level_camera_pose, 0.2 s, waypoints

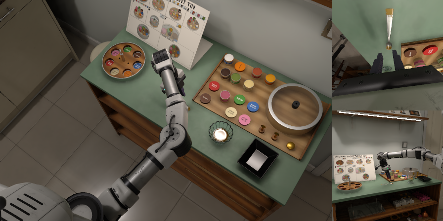R -46 1233 673, 26 93 -26, 56 7 83, 28. Base. Camera 1312, -8 89 44, 100 9 0
R488808418526593474556507583028 B500500500

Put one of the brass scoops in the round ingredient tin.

R490805415524594476541513590020
